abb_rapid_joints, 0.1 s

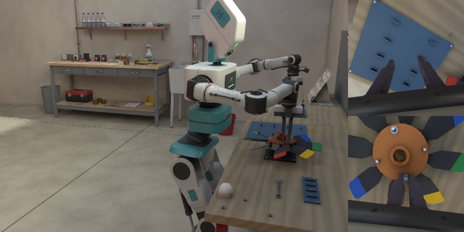R joints 86 22 -83 96 -93 96 -22, 445 -55 103, 0 0 -100, 99 11 0, 14. L joints 99 75 -84 105 -84 103 74, 409 400 184, 0 0 -100, 68 -74 0, 58. Torso joints 355. Base. Camera 615 -1723 651, -40 88 -26, 91 42 -1
T_ROB_R: MoveAbsJ [85.7,21.6,-83.2,96.2,-93.3,95.6,-22.3], vmax, fine, tool0;
T_ROB_R: g_MoveTo 13.7;
T_ROB_L: MoveAbsJ [98.6,74.7,-83.9,105.2,-83.9,103.3,73.8], vmax, fine, tool0;
T_ROB_L: g_MoveTo 58.1;
Set_torso [355.3];
Set_base [0.0,0.0,0.0];

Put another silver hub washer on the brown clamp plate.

T_ROB_R: MoveAbsJ [85.3,21.6,-83.6,96.2,-93.7,95.2,-22.3], vmax, fine, tool0;
T_ROB_R: g_MoveTo 0.0;
Set_base [-0.1,0.0,0.0];
